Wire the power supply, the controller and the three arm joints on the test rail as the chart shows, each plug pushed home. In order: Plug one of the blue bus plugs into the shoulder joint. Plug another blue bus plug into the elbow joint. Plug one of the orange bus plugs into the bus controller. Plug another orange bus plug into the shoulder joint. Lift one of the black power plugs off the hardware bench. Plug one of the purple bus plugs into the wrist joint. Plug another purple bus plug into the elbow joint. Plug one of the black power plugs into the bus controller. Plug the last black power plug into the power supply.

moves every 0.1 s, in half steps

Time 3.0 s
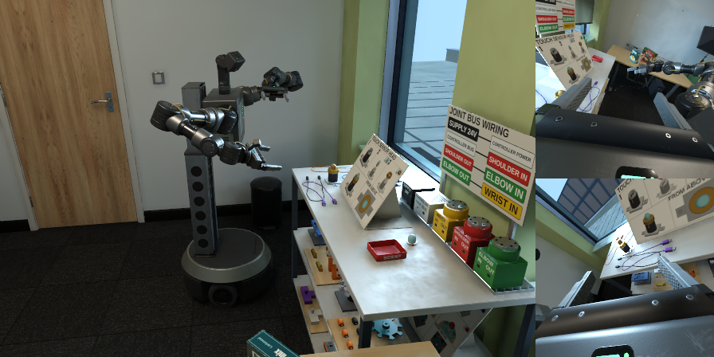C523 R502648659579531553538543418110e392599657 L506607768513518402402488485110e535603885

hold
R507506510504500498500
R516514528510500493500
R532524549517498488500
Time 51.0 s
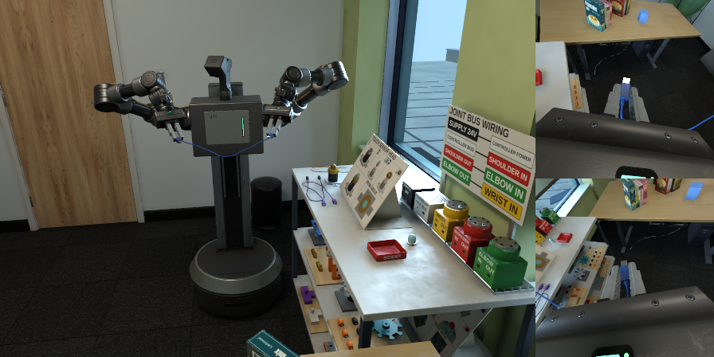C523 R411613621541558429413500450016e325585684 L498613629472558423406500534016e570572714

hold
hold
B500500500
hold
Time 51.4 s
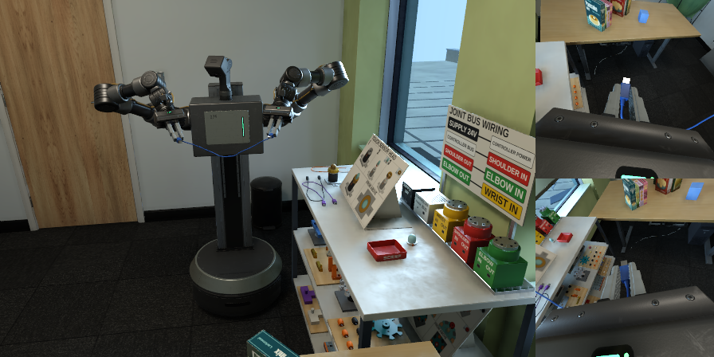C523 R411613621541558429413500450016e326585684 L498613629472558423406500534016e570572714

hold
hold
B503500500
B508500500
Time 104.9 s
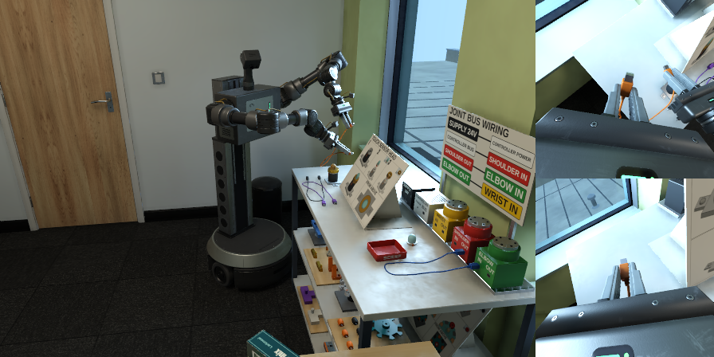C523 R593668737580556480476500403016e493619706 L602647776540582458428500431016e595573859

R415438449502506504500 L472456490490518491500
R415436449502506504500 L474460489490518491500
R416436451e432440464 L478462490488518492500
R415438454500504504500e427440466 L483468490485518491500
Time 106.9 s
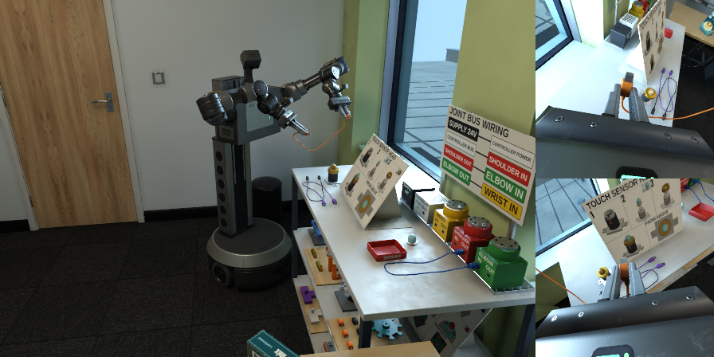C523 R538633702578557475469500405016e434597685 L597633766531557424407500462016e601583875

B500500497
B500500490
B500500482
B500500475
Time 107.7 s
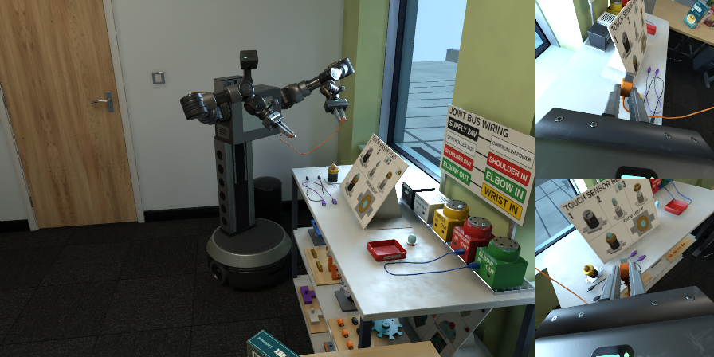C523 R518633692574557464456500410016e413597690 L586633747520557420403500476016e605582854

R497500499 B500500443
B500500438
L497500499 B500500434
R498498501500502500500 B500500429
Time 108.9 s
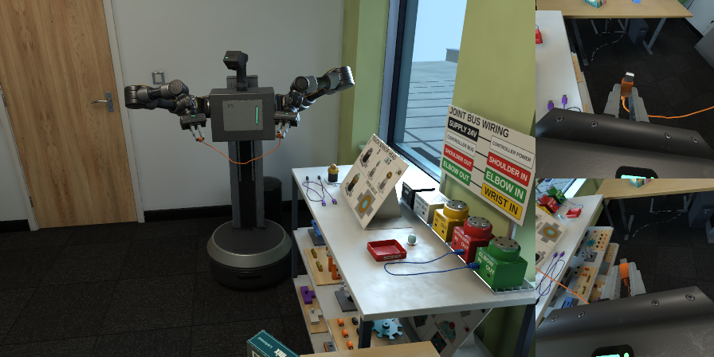C523 R416633687534557426409500458016e333596751 L503633687466557425409500542016e585582758

B500500418
B500500421
B500500424
B500500428
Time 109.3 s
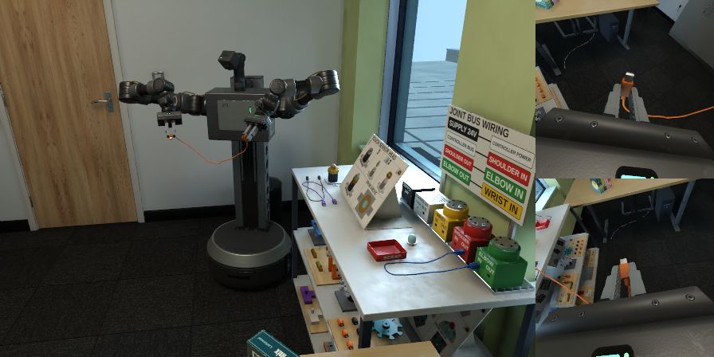C523 R381633702515557419402500481016e316596784 L466633681449557436422500563016e562582730

B500500432
B500500435
B500500440
B500500446
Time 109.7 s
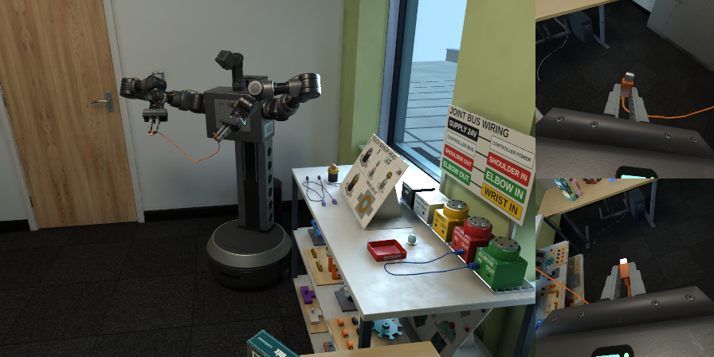C523 R356633720499557418400500501016e309596814 L435633683437557447436500577016e540582712

R502500499 B500500452
L504500498 B500500458
R504500498 B500500464
B500500471
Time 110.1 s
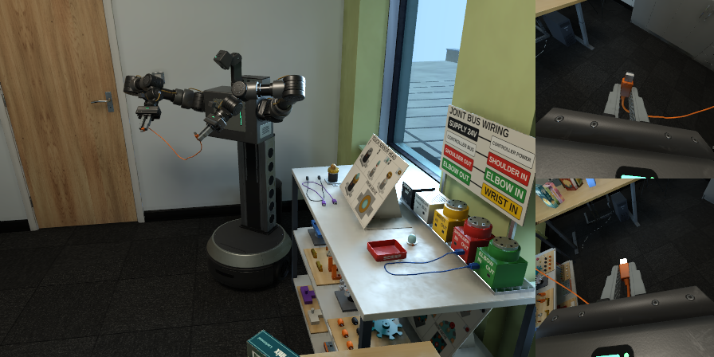C523 R342633735488557419401500515016e308596834 L415633687430557456447500585016e523582702

B500500479
R502498499 L503500501 B500500486
R503498497500498500500 L504500500 B500500492
B505500498
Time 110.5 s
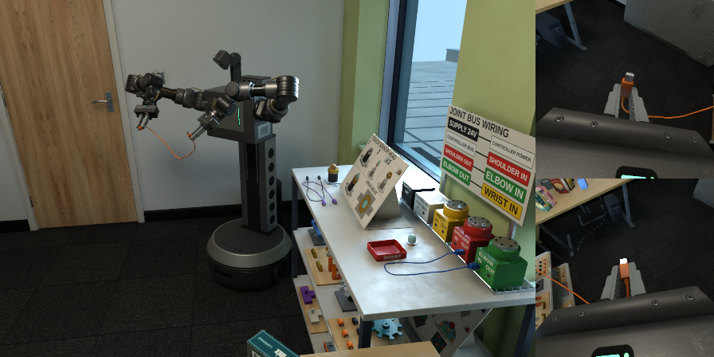C523 R338633741484557419402500519016e308596841 L409633690428557460451500587016e517583699

B516500500
B524500501
B522500500
R497504497 B512500501
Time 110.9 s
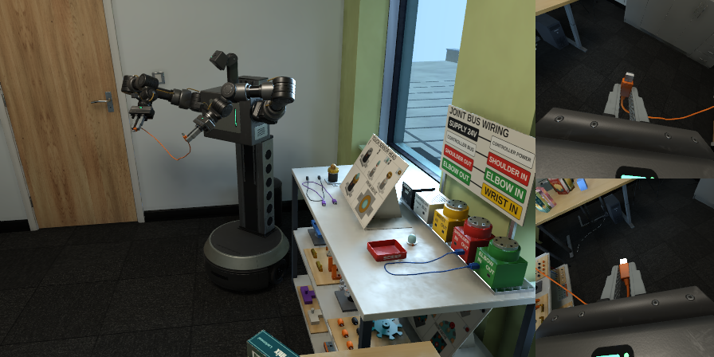C523 R333633733485558420402500518016e303597834 L404633682429557460451500587016e512583693

B506500507
B509500517
L506494504 B516501529
R497506488 B524501540
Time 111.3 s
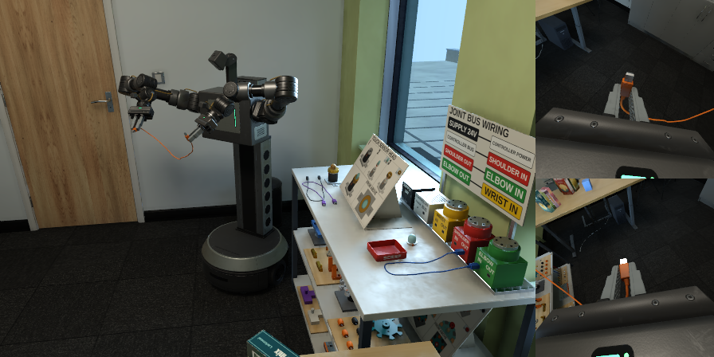C523 R335632729487557418401500515016e300597823 L408631680430556457448501585016e516582692

L496510486 B530501549
L501504493 B535502556
R505496502 B539502565
B542503570
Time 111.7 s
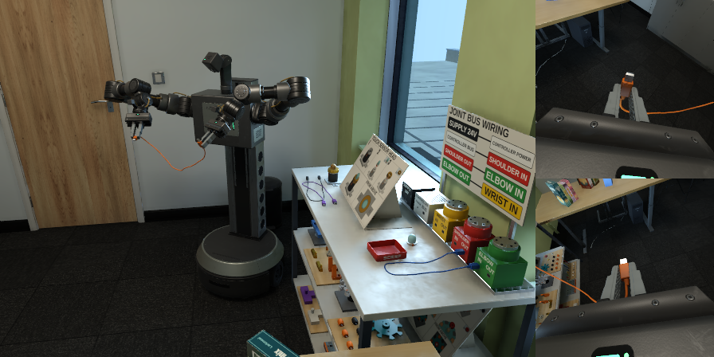C523 R345633697501557418400500499016e296597784 L424633661438557447435500576016e531583691

L503502497 B545503575
B546503576
B547503576
B546504576
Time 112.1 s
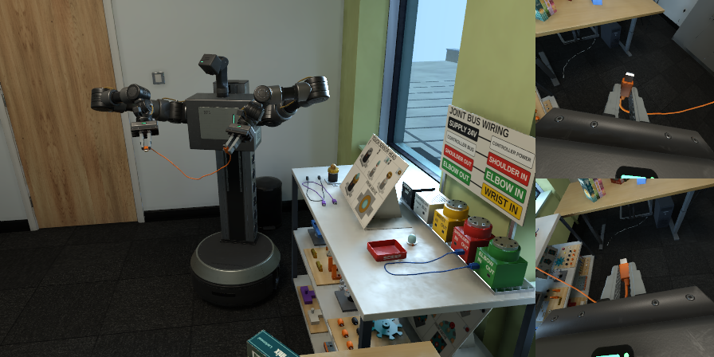C523 R371633653521557421404500474016e301597731 L458633639453557433418500557016e551583695

B544503574
L503500501 B540503566
B537503560
B533502555
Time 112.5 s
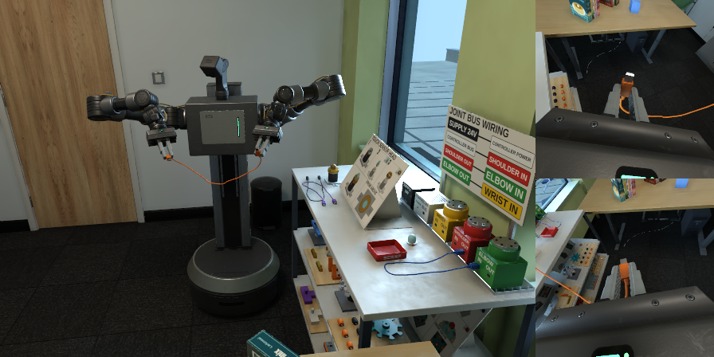C523 R402633624538557427411500454016e316597684 L489633628469557424408500538016e568583703

R499498503 B527502543
L497498503 B521501534
B515501523
R495498504 B508501512
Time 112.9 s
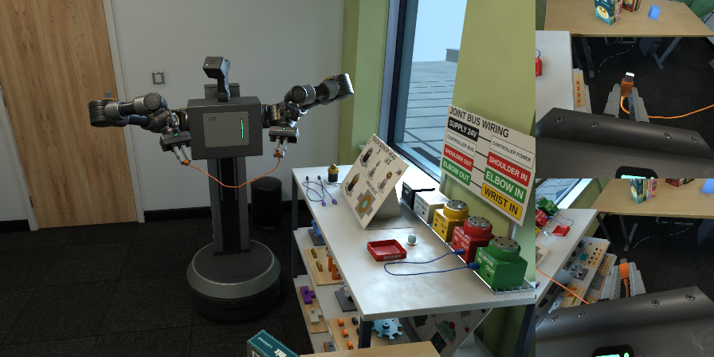C523 R419633611545558432417500444016e327596662 L505633625477557421404500528016e575583708

R493498505 L494496502
hold
L498498501
hold
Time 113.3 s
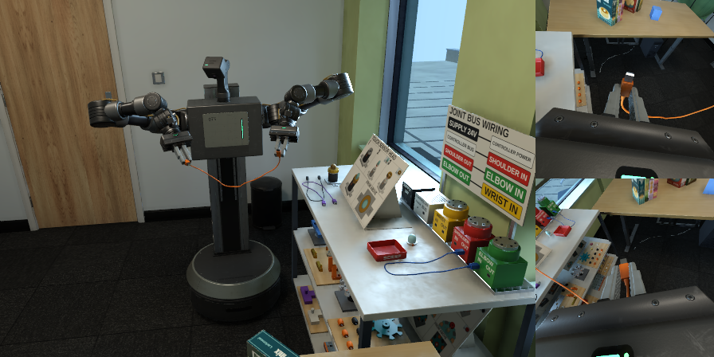C523 R419633611546557432417500444016e327597661 L505632625478557421404500527016e575583707

hold
hold
hold
hold
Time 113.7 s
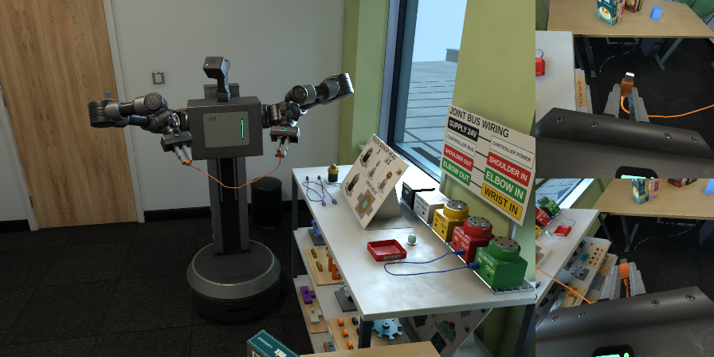C523 R420633611546557432417500444016e327597661 L506633624478557421404500527016e576583708

B501500500
B505500500
B512500499
B518500497
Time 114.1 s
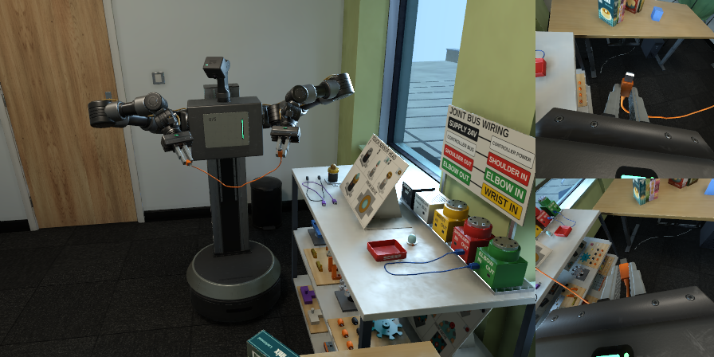C523 R421632609546557432418500443016e328597658 L507632623478557421404500527016e576583706

B524500495
B529500494
B534499494
B540499494
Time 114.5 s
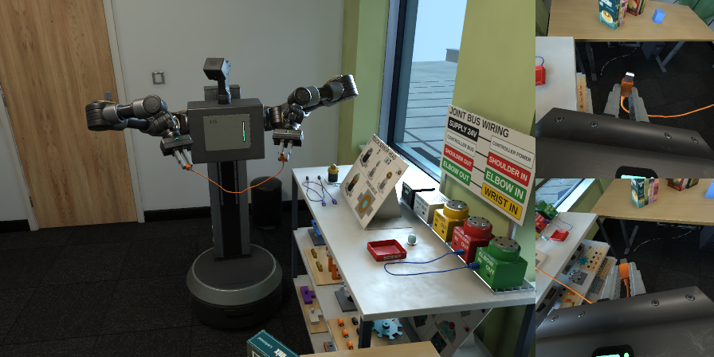C523 R422632596546557432417500444016e330597646 L508633610478557421404500527016e578583693

B545499496
B550499496
B554499496
B558499497
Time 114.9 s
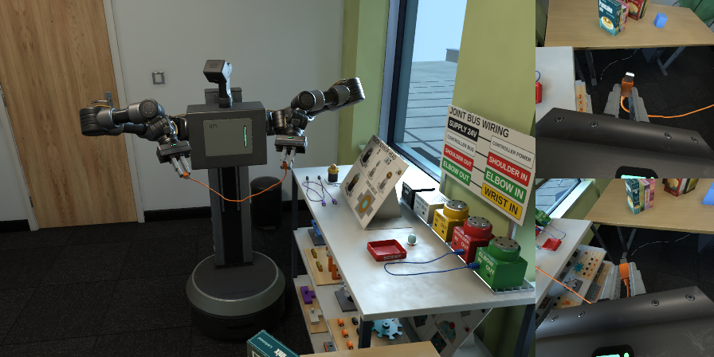C523 R424633578545557432417500445016e332597626 L510633591477557421404500528016e581583670

B562499498
B564499498
B567499498
B570499499
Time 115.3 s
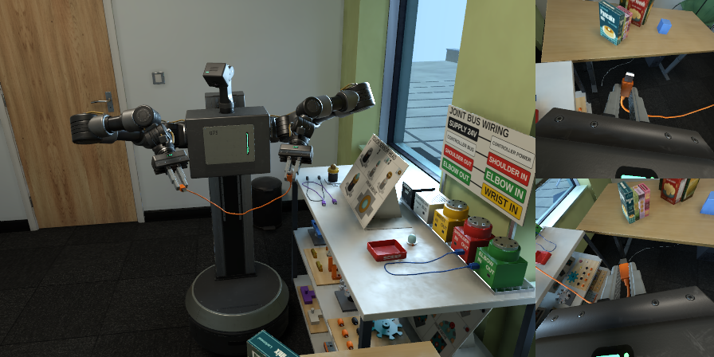C523 R426633548545557431416500446016e335597600 L513633560476557421404500529016e584583641

B571500499
B572500499
B573500497
B572499497
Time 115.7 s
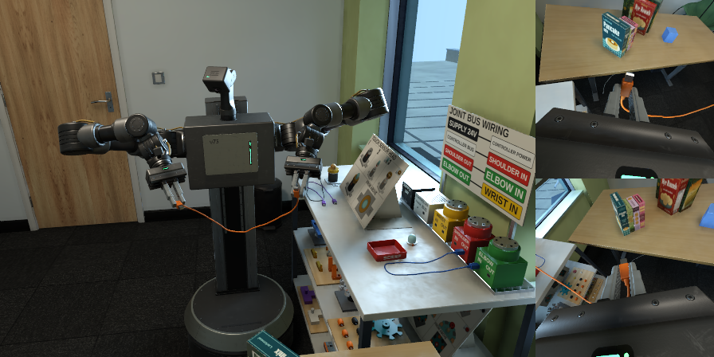C523 R430633516544557431416500446016e339597569 L517633528476557422405500530016e588583609

B573499497
B571500499
B570500499
B568500497
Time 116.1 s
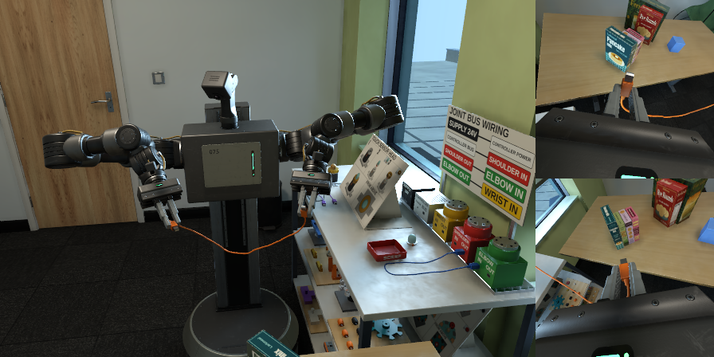C523 R433633485544557431415500447016e342597538 L520633496475557422405500530016e592583577

B566500497
B563500498
B560500497
B556500497
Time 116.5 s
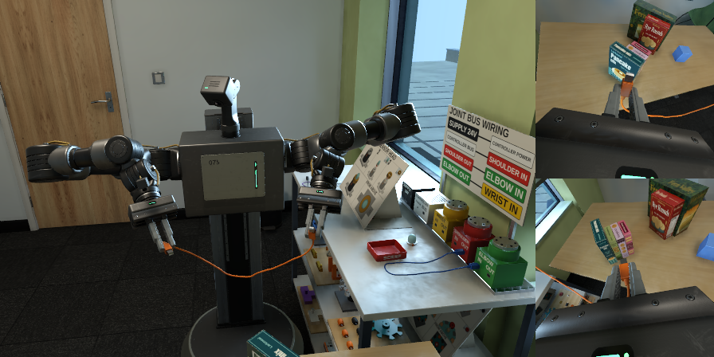C523 R435633457543557430415500447016e345597511 L522633467474557422405500531016e595583547

B551500498
B547500498
B544500498
B538500498
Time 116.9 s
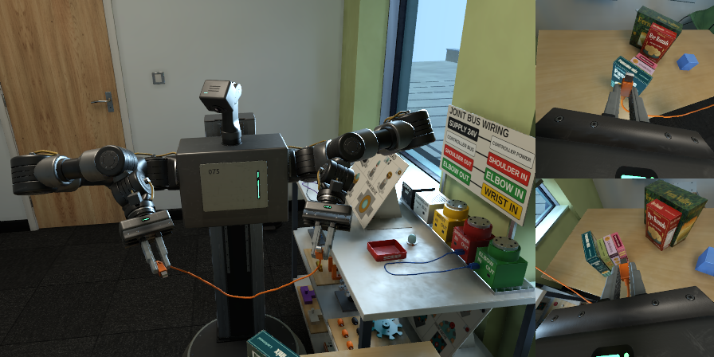C523 R437633436543557430415500448016e347597491 L524633446474557422405500532016e597583526

B532500499
B526500499
B521500499
B515500499
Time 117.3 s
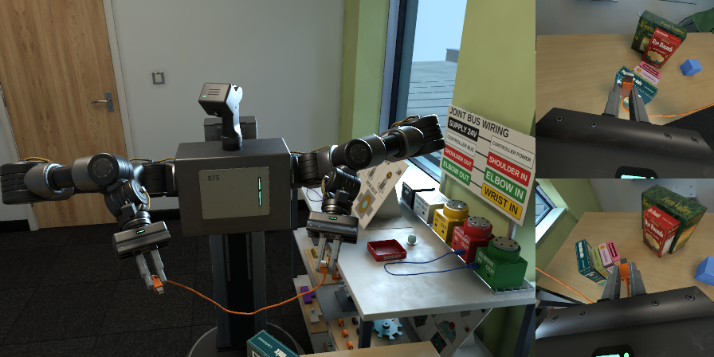C523 R438633424542557430414500448016e348597479 L524633433474557422405500532016e598583513

B509500500
hold
B500500506
B500500513
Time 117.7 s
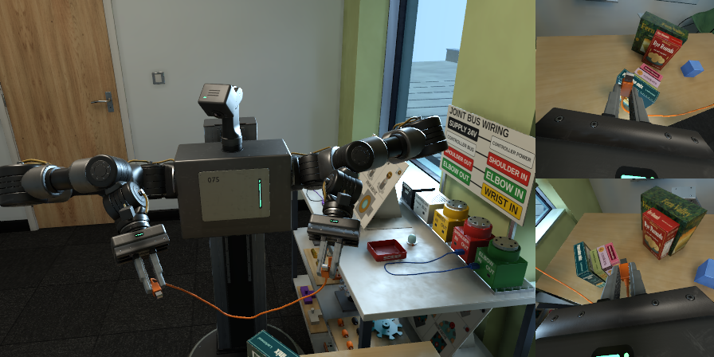C523 R438633422543557430415500448016e348597477 L525633431474557422405500532016e599583511

B500500523
L504502498 B500500531
R504500498 B500500539
B500500546
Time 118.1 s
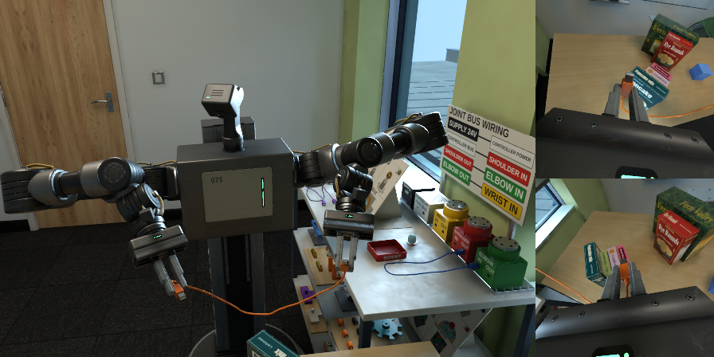C523 R452633420549557434420500440016e358597466 L538633437481557420403500523016e604583523

L502498504 B500500553
R503500501 B500500559
L503500501 B500500565
R503500501 B500500570
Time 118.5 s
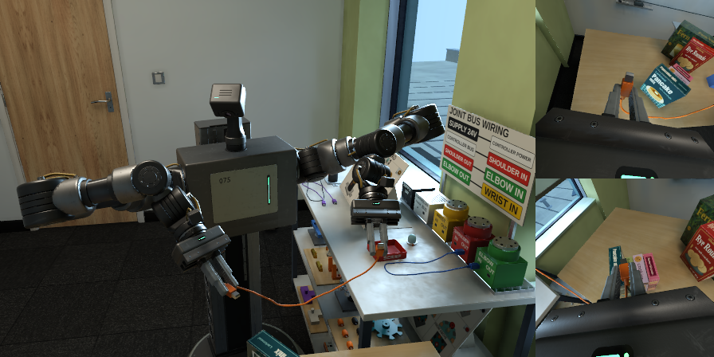C523 R480633420560557444432500427016e379597449 L561633453495557418400500506016e611583549

B500500574
B499500578
B499500579
B500500581
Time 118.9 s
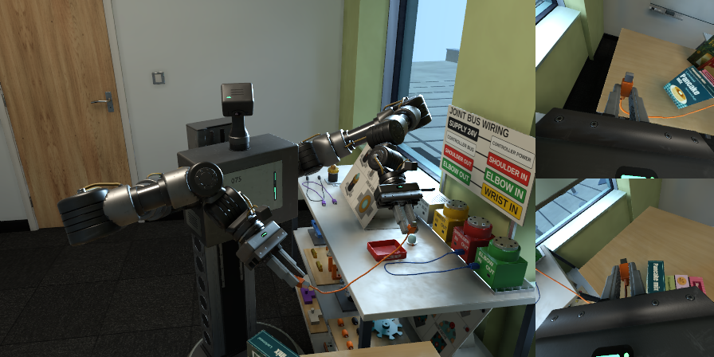C523 R515633428571557459450500413016e410597432 L586633478515557419402500482016e612583584

B500500581
B500500582
B500500580
L499498503 B500500577
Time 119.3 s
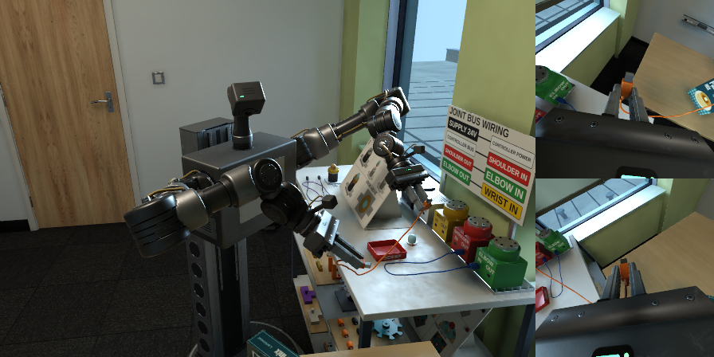C523 R550633445579557478473500404016e447596423 L606633511534557425409500458016e605583620

B500500573
B500500570
B500500565
B500500559
